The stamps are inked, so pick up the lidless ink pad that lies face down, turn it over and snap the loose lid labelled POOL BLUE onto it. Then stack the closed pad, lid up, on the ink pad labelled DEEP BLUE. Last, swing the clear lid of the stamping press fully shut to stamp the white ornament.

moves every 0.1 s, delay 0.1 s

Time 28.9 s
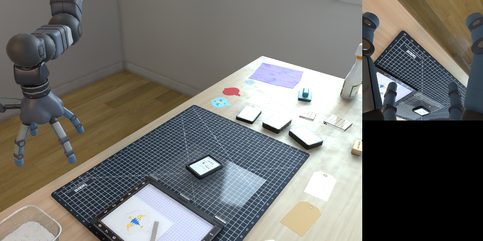C533 R420627413500600500563500577150t500414647i586500647m500586647r414500647e419575480

hold
Ri503500499r497500499
Ri511500495r489500495
Ri517500491r483500491
Ri521500487r479500487
Ri517500489r483500489
Ri512500492r488500492
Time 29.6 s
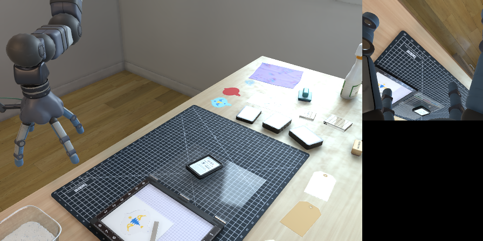C533 R420627413500600500563500577150t500414647i607500635m500586647r393500635e419575480

Ri508500494r492500494
hold
hold
B503501500
B510504500
B521508500
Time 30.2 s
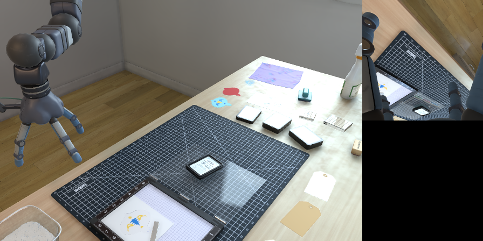C533 R421627413500600500563500577150t500414647i615500629m500586647r385500629e420575479

B532512500
B541516500
B548519500
B554521500
B559523500
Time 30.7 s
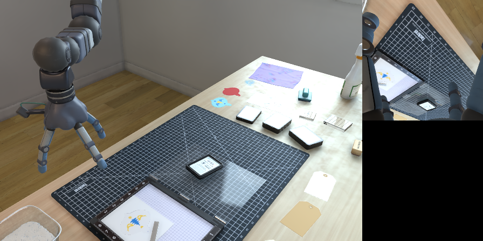C533 R442627406500600500563500577150t500414647i615500629m500586647r385500629e444575471

B562524500
B562524500
B560523500
B557522500
B553520500
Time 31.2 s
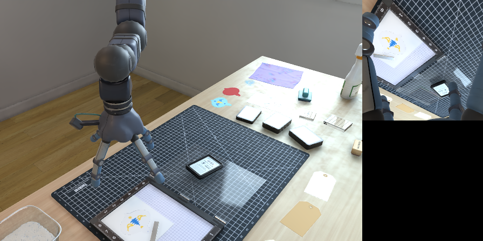C533 R476627395500600500563500577150t500414647i615500629m500586647r385500629e477575460

B546518500
B538515500
B529511500
B519507500
B508503500
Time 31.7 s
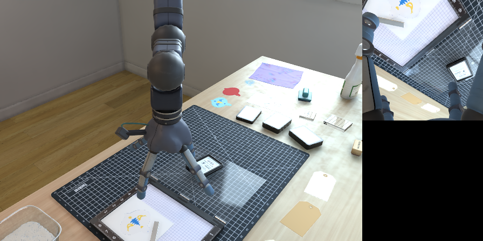C533 R498627388500600500563500577150t500414647i615500629m500586647r385500629e497575454

hold
hold
hold
hold
R504502505500507500500t500501500m500499500
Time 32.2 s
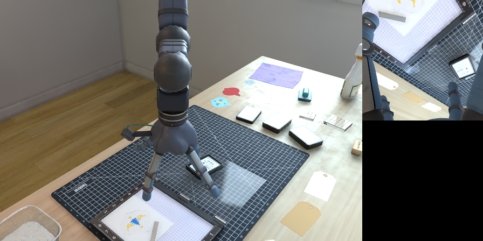C533 R498627388500600500563500577150t500414647i615500629m500586647r385500629e497575454

R508504511500514500500t500505500m500496500
R511505517500521500500t500508500m500492500
R513506520500526500500t500510500m500490500
R515508524500530500500t500510500m500490500
R517509526500533500500t500508500m500490500
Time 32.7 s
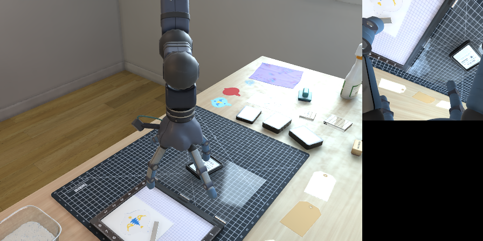C533 R504629395500600500586500550136t500424647i615500629m500576647r385500629e499581462

R518509527501534500500t500506500m500489500
R519509526501535500500t500505500m500489500
R518509527500535500500t500506500m500489500
R518509527500535499500t500507500m500489500
R517508526500533499500t500507500m500489500
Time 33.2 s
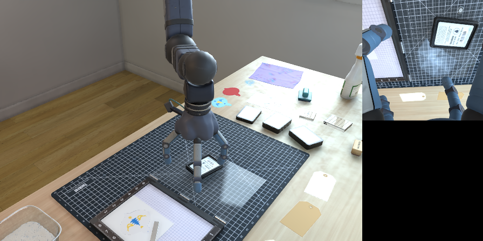C533 R513634410499600500599501488110t500434647i615500629m500560647r385500629e502588476

R516508523500531500500t500508500m500489500
R514507521500529500500t500508500m500496500
R513506519500526500500t500508500m500495500
R511506517501522499500t500507500
R510505514501518499500t500504500
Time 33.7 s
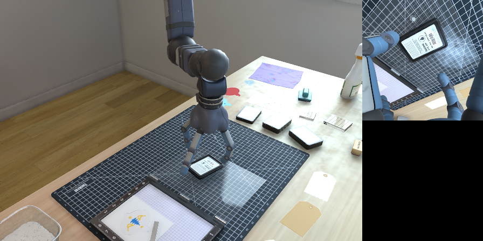C533 R521638422499600500579500438087t500446647i615500629m500550647r385500629e503592485

R508504511500515500500t500505500
R506503509500512500500t500502499m500496499
R503501506500506500500t500506499i498500502m500490498r502500502
R501500502500502500500t500501500i500500499m500501500r500500499
Rm500503500
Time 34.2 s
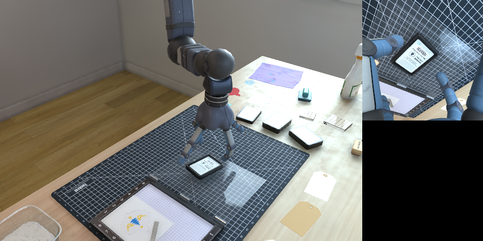C533 R524639427500600500564500423073t500453646i614500630m500542646r386500630e503593489

hold
R500501499i504500496r496500496
R502509500i504500496r496500496
R504518501i504500496r496500496
R504522501
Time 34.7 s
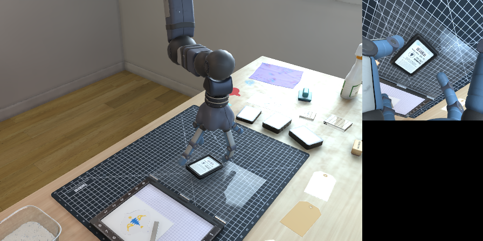C533 R525642427500600500563500423079t500452647i611500632m500547646r389500632e503593489

R503521500
R501517500
R500513501i504500496r496500496
R500507500
R500503500
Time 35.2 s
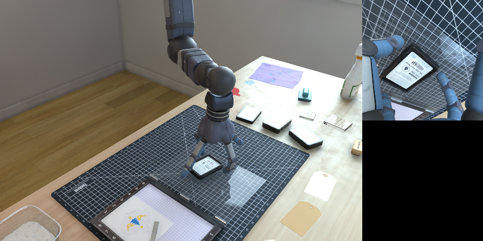C533 R526652427500600500564500423079t500452647i611500633m500547646r389500633e503593490

Ri504500496r496500496
R500500500500501500500
hold
Ri504500496r496500496
Rt500502500m500499500
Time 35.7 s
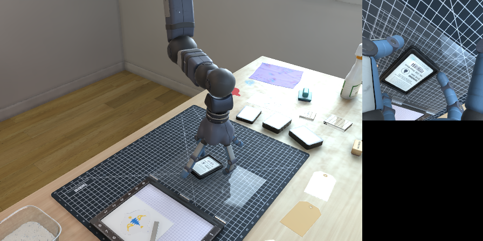C533 R526652427500600500563500422079t500453647i610500633m500547646r390500633e503593490

Rt500505500m500495500
Rt500505500
Rt500505500m500495500
Rt500505500m500495500
Rt500505500m500495500
Rt500506500m500495500
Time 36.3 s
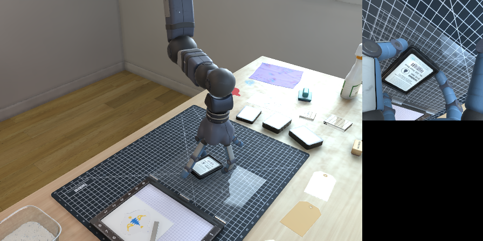C533 R526652427500600500563500422064t500460647i610500633m500540646r390500633e503593490

Rt500501500m500499500
R500498500t500501500i504500497m500499500r496500497
R499488499t500501499
R497478497i503500498r497500498
R491469493
R487464490499500500500
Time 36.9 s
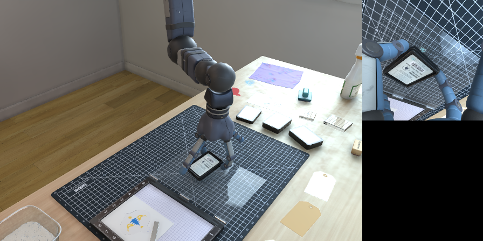C533 R525645426500600500563500422063t500461647i613500630m500540647r387500630e503593488

R491466490495504498500
R502474495493509497500
R520486502496518497500i501500499r499500499
R537495507499527497500
R545499509502530497500
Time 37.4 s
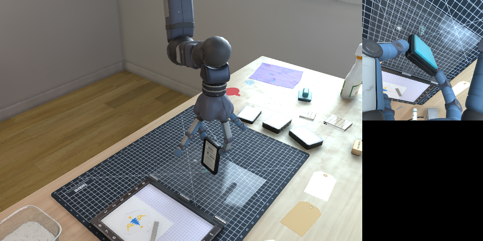C533 R528632424503600492546492412063t500461647i611500632m500540647r389500632e505592488

R546501510503531498500
R546500509504531498500
R545500510504531499500
R545500510504531500500
R544500510504530501500
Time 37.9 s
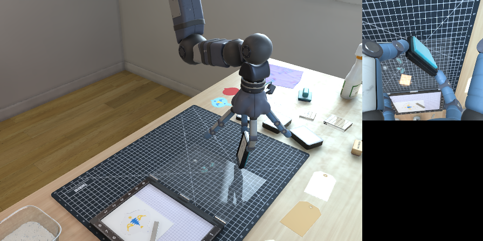C533 R553632430501600496489497401063t500461647i610500633m500540647r390500633e516589483

R541499509503528500500
R537499508502526500500
R532500507501523500500
R528500506500519499500
R521500505500515499500
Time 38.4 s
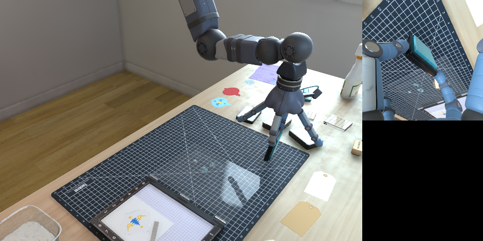C533 R573632434499600500444500417063t500461647i610500633m500540647r390500633e527584480

R516500503500511500500
R509500502500506500500
hold
R500500500500500499500
hold
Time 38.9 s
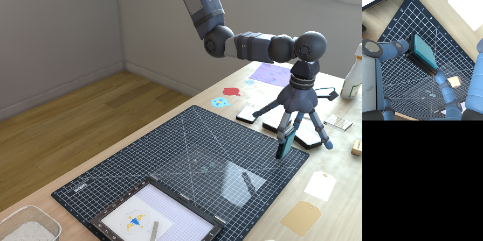C533 R579632436500600500433500426063t500461647i610500633m500540647r390500633e530582479

hold
R499501501495500495500t500502500m500496499
R498503502489500489500t500504499i500500499m500493498r500500499
R496505503486500485500i498500501r502500501
R497504502485500483500t500505499i498500502m500493498r502500502
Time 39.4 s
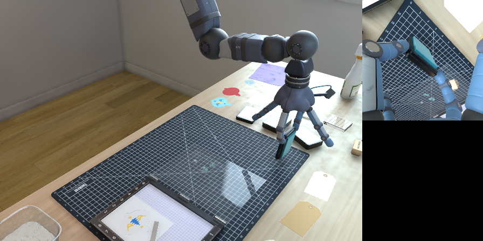C533 R579633436511599490433500426062t500461647i609500634m500539646r391500634e521589487

R497504502485500483500i499500501r501500501
R498504502484500483500
R498504502484500483500
R496504504485500484500i499500500
R490506509491500490500
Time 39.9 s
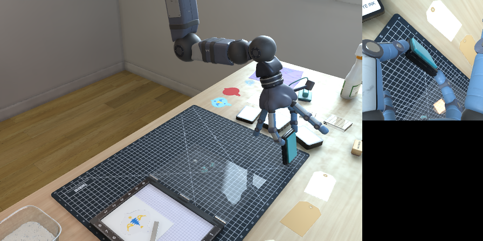C533 R578634436540584464433500426061t500462647i606500636m500539646r394500636e502595505

R483510516498500498500
R479512519504500504500i496500503r501500500
R477513521508500509500i494500504
R479516519512500513500
R483519516514500515500i498500501m500494499r504500503
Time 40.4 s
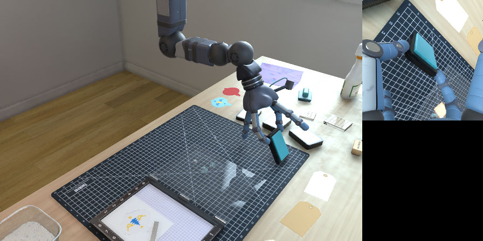C533 R568640446537586466433500426061t500462647i601500639m500539646r395500637e495596510

R487520512515500517500i498500501r506500504
R490520509516500517500
R493518505514500516500r502500501
R496516505512500514500r501500500
R497512503510500511500
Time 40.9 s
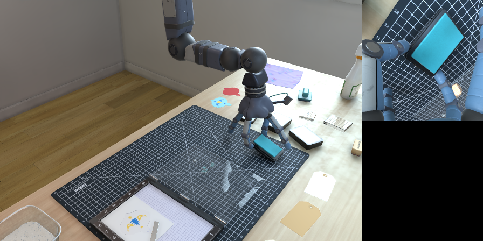C533 R561651452510599491433500425061t500462647i599500641m500539646r401500640e506595501

R499509502508500508500
hold
R500501500
hold
hold
